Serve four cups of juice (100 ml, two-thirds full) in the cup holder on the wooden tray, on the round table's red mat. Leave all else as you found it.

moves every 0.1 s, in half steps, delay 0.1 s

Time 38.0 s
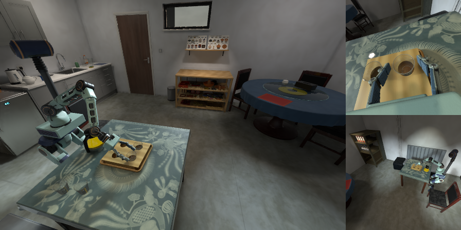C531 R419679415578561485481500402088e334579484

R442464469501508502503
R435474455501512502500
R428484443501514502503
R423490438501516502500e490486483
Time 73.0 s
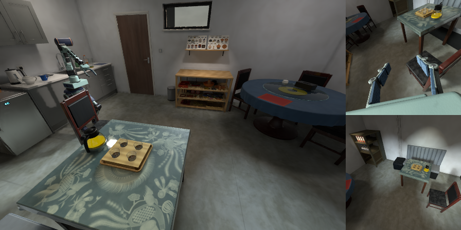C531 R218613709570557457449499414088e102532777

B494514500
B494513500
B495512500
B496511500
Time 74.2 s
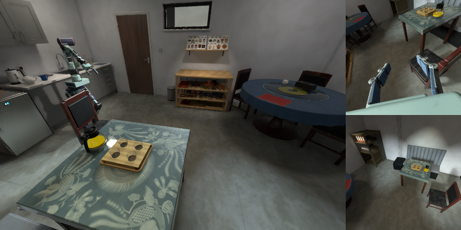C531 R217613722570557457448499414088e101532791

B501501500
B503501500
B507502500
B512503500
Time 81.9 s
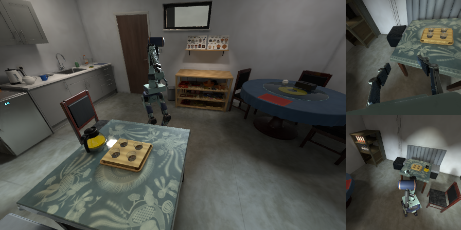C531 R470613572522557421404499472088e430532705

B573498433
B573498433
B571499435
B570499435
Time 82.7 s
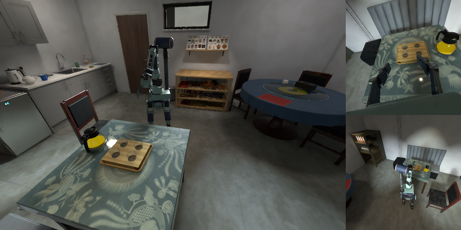C531 R432613507490557419401499512088e447532645

B556499448
B553499452
B550500455
B546500458
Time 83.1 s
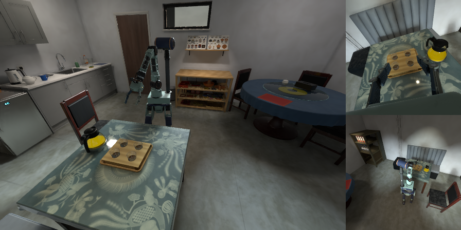C531 R411613487477557421404499527088e447532620

B541500462
B536500467
B531501471
B526501476
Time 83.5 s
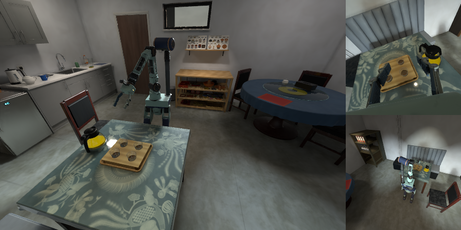C531 R394613474469557424407499537088e444532601

B522501480
B516500485
B511500490
hold
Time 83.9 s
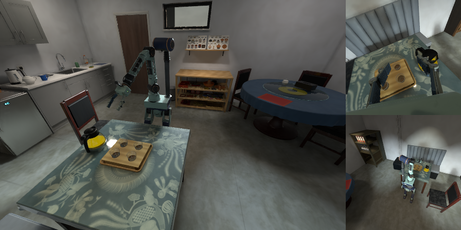C531 R385613469465557426409499542088e442532592

hold
hold
hold
hold
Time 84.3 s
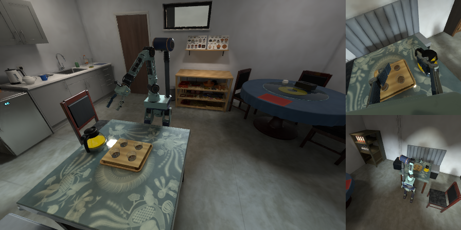C531 R384613469464557426410499543088e442532591

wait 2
R500498500
R498492501498500501500
R498482501494502501500
R496476502492504502500
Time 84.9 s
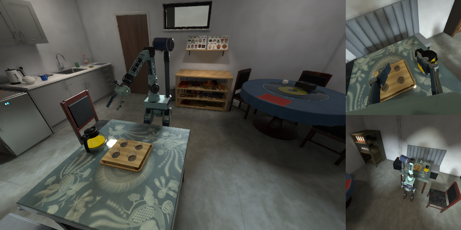C531 R384612469464556426410499543088e442532591

R496470502492504502500
R497464499490504502500
R499462498488504503500
R498462501487504506500
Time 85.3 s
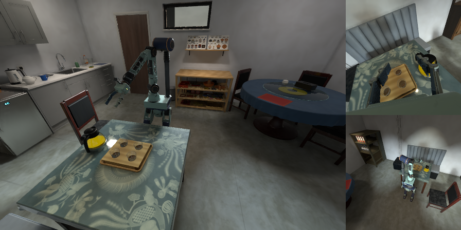C531 R383605469461550423411501546088e446532593

R499466503487504506500e549504497
R501472502489504505500e553506491
R502480499494504505500e551508486
R503488497495504504500
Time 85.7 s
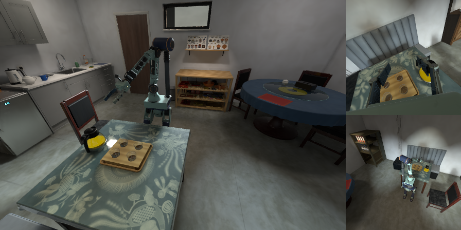C531 R383598469457542420412502548088e455533593

R502498495495504504500
R502512495497504503500e550514464
R500522496501504502500e548518456
R498534495503504501500e536518455
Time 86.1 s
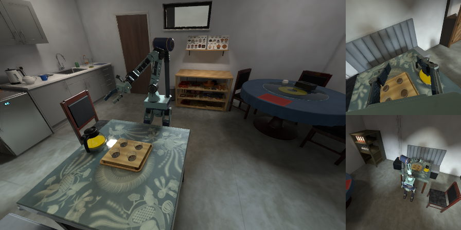C531 R384599468453539421414500551088e465535587

R494542496504504498500e528518454
R493548499505502498500e523516454
R495548498507502497500e515516456
R494548501506504495500
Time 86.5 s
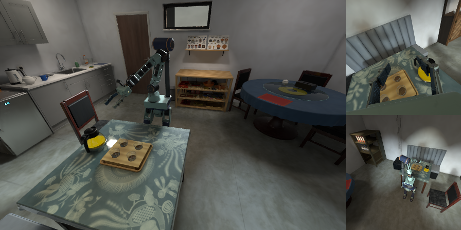C531 R383608467452542423415499553088e472539577

R492544502505504496500
R493538503505502496500e502510471
R495530502
R497518503504500498500
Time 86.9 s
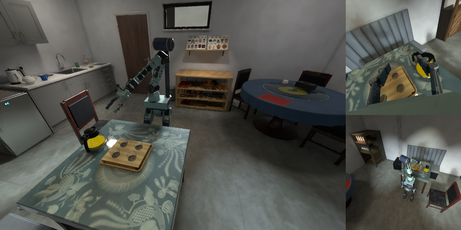C531 R381617467452546426416500554088e474542569

R499508503
hold
hold
hold
hold
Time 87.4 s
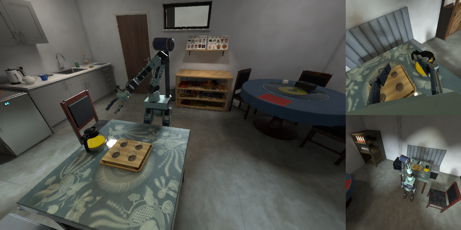C531 R381619468452548426416500554088e473542567

hold
R501500497
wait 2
R498502501500502500500
R493510499496508502500
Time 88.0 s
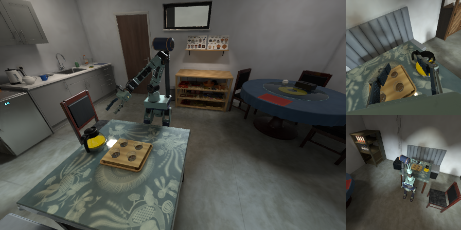C531 R381619467452548426416500554088e473542567

R487520495495516504508
R481532491493524508500
R473540490491530509518
R471548489490532511500
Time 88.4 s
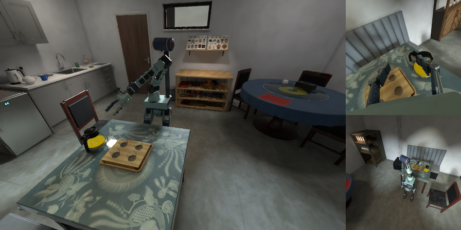C531 R378623466443543430423500564095e484553556

R469552490488534512513
R471556489489534514500
R469558490491536515513
R469562490493536514500
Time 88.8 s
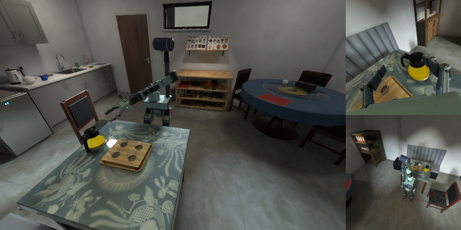C531 R371635464424533444441500581118e499583539

R469564490493536514500
R470566492493534514500
R471566489494534516500
R473566490496532515500
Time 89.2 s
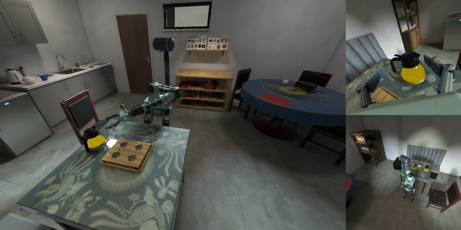C531 R364649462409521466465500594125e502615529

R476566491498530514500
R479554492499524512500
R482542495500518509500
R490522498500510504500
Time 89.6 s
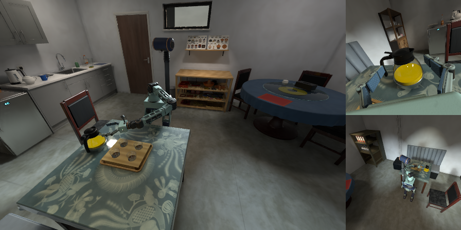C531 R359663460401511487487500599125e494639524

hold
hold
hold
R489504496
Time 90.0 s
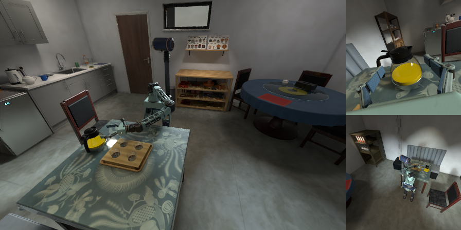C531 R358666459401509492492500600125e491642523

R475508494e481514493
R463512491498498501500
R457512487
R453510489499498498500
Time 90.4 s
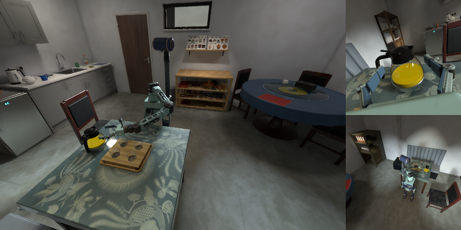C531 R353667458401508491491500600125e487645522

R450508492
R450504492500498500500
R453502493
R458500495
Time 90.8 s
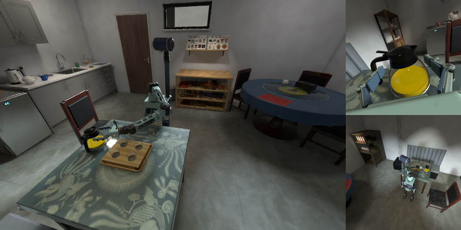C531 R342669456401509490490500600125e478646517

R461500496
R465500496
R475500498
R487500500
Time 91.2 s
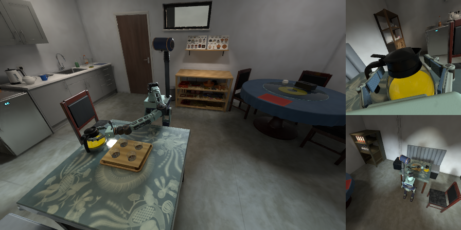C531 R333669455401509490490500600125e471646515

hold
hold
R502500499500500500460
R500500500500500500460
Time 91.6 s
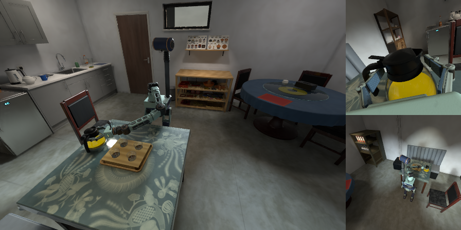C531 R332669455401509490490500599125e469646514

R500500500500500500460
R500500500500500500460
R501502497500500500460
R501502497500500500490
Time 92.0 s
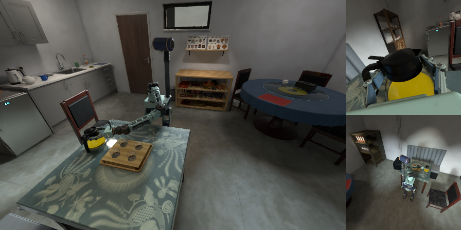C531 R332669455401509490490500600106e469646514

R501502497500500500490
R501502497500500500490
hold
hold
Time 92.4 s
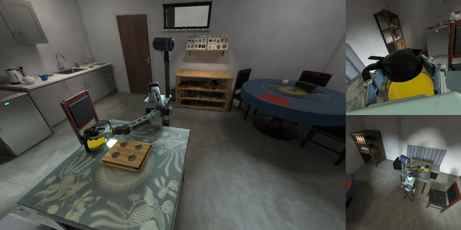C531 R332669455401509490490500600105e469646514

hold
hold
R501494497
R502484499499498498500
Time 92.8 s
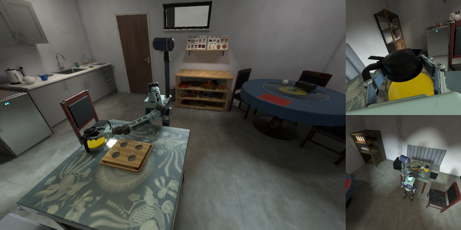C531 R332669455401508490490500600104e469646514

R507470497
R516456497497496499500
R531448497498492501490
R543446498499488503490
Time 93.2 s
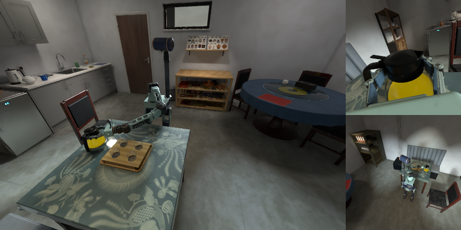C531 R334664454401510487487500599100e474641515

R559440490499482503490
R572438489499480503490
R580442488499478503500
R582446487496478502500
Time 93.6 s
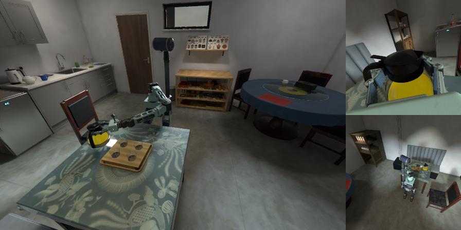C531 R346654452404509475475500597100e485636519

R582450487495478502500
R586452487492478502500
R588458486488478499500
R589464483485476496500
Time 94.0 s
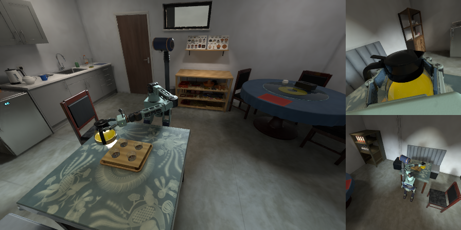C531 R364644449410508458458502591100e500630528

R590474485483476492500
R592478484480476489500
R594482483477476488500e542494549
R595486483476474487500e541500552
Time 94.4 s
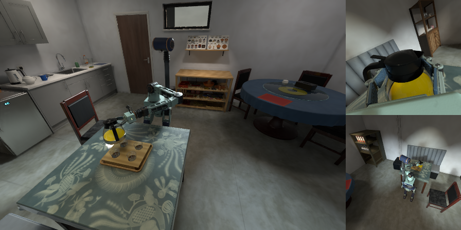C531 R384639446420508440442516580100e511627539

R595490483477474484500e536498550
R594490483479476483500e532490547
R595492483480474481500
R595494483480474481500
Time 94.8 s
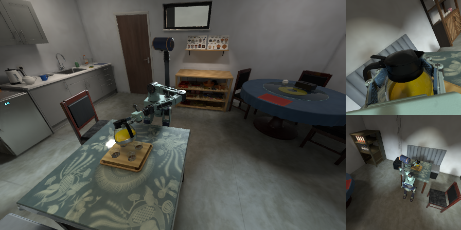C531 R405638443434506425430534563100e520626549

R595496483479474479500
R593504482484476479500
R587514484486476478500
R584524486486476478500
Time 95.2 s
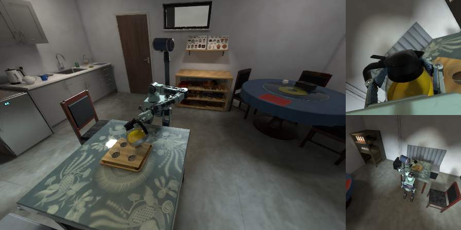C531 R426639439451505413426551544100e524624558

R576540487486480480500
R569548488489482481500
R559554490493484484500
R546550494495486485500
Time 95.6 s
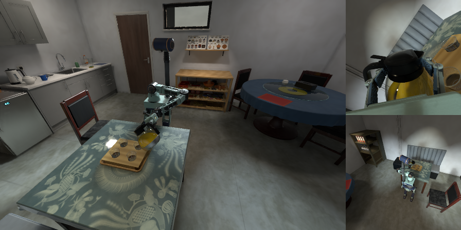C531 R443648436467502406428564527100e527631564

R535542495497488488500
R527532496496492491500
R515516500
R505502502499498494500
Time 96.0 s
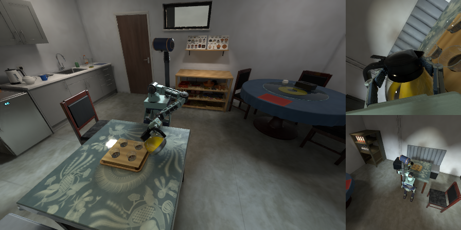C531 R451659435475502403430569519100e526640566

R499492503
hold
R498494501
R495498502495500489500
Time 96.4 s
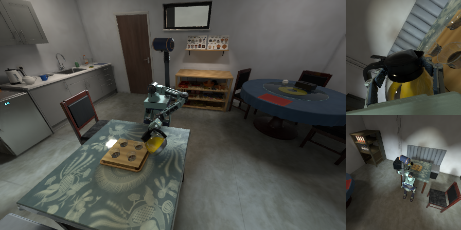C531 R452660435476502403431570519100e526639566

R487500501493500481500
R481504502494498477500e491476471
R477506502495498474500e492468468
R477506502494498472500e489474467
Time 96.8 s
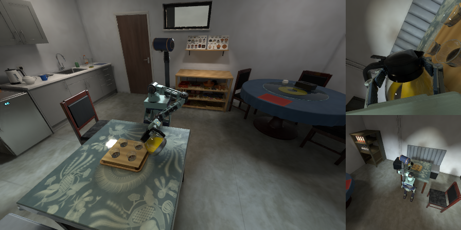C531 R449661435477502403437576516100e525637563

R480506500495498474500e488478468
R487502501494500477500e493480479
R494500501494500478500
R500498500495500480500
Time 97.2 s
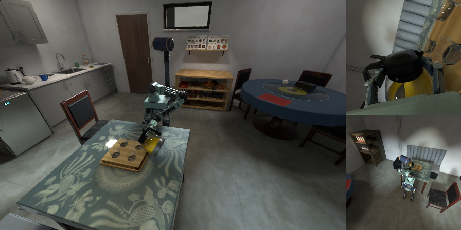C531 R445664435479502402451586513100e523634557

R501496502495500480500
R501496502495500485500
R498494501496500486500
hold
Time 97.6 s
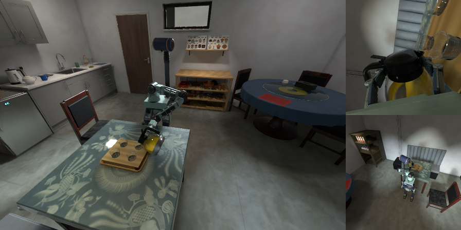C531 R445664435480502402460591511100e523631555

R501494502496500491500
R501494502
R501494502497500493500
R499492503498500492500
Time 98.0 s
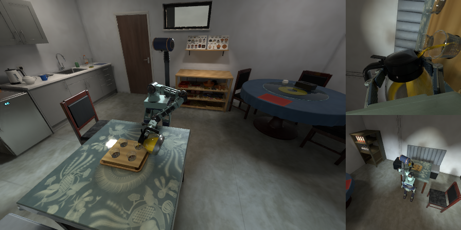C531 R445665435480502402463592510100e522631555

R501494502498500492500
hold
R501494502497500493500
R499494503
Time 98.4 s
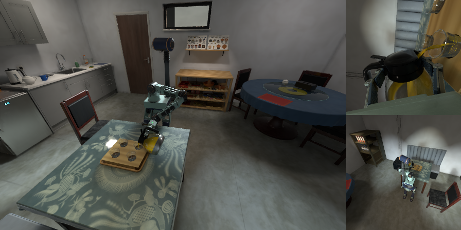C531 R445664435480502402464593510100e522630555

hold
hold
R498494501497500493500
hold
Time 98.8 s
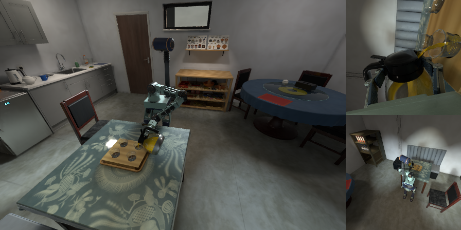C531 R445664435480502402465593509100e522630554

hold
hold
R501492502
hold
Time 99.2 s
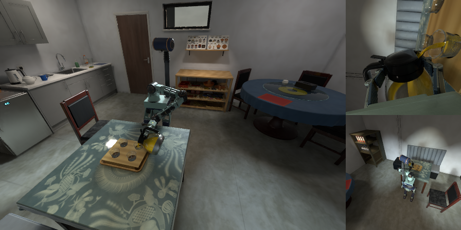C531 R444664435480502402465593509100e522630554

hold
hold
hold
hold
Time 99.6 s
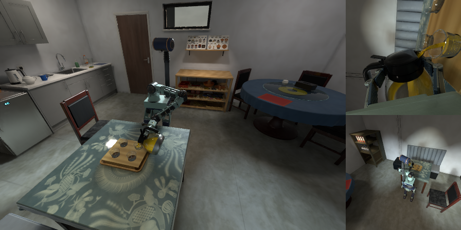C531 R444664435480502402465593509100e522630554

hold
R500494504
hold
hold
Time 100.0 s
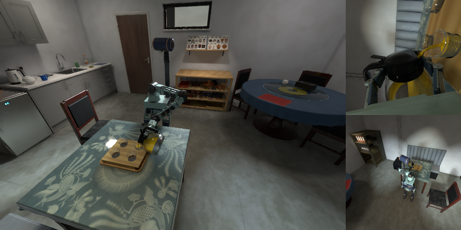C531 R444664435480502402465593509100e522630554

hold
hold
hold
R500494500499500498500
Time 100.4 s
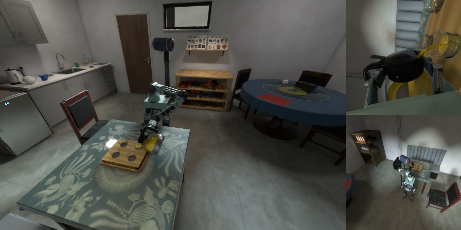C531 R445664435480502402465593509100e522630554

R498496501501500502500
R499498503502500505500
R498498501502500510500
R500496500502500508500
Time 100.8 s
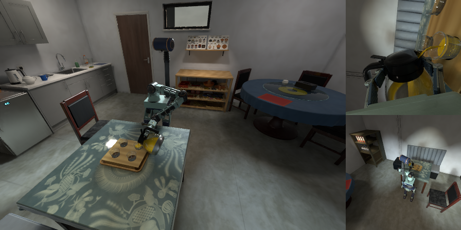C531 R444665435480503402461591511100e522631555

R498494496501498502500
R493490485499498498500
R490488469
R487490449
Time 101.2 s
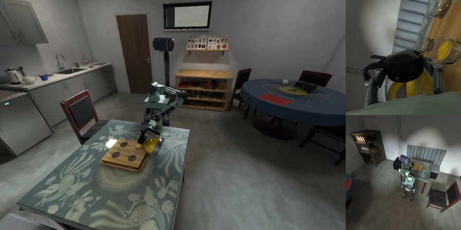C531 R444664433480503402454588512100e522632554

R483490435
R481494430
R481496430
R485498439498500492500
